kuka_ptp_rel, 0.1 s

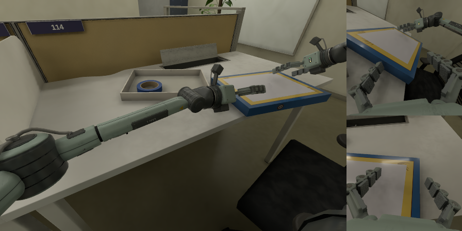R joints 87 91 -87 45 -51 54 -39, 508 -841 53, 78 -7 -62, -24 -95 -19, 116. L joints 73 -17 -86 71 -110 15 38, 436 -487 67, 5 -98 -20, -80 -16 57, 116. Torso joints 194. Camera 144 -42 319, 71 -39 -59, -48 -88 0

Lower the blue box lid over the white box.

R: PTP_REL {A1 -0.65, A2 -0.01, A3 -0.72, A4 0.20, A5 1.33, A6 -0.86, A7 -0.60}
L: PTP_REL {A1 -0.30, A2 -0.11, A3 -0.51, A4 -0.45, A5 0.59, A6 -0.58, A7 -0.73}
L: GRIP(116.0)
